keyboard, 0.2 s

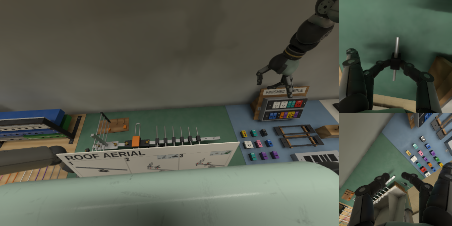R 446 433 420, 0 100 -1, 80 0 -60, 26, tips 0 -23 145, 23 101 130, 0 21 146, -23 102 129. L -437 812 99, -7 100 -1, 99 8 14, 15, tips 0 17 144, 23 -89 140, 0 -15 146, -23 -90 139. Base. Camera 847, 0 85 52, 100 0 0

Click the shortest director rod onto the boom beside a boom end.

L> x14 thumb 0 0 -1 ring 0 4 2
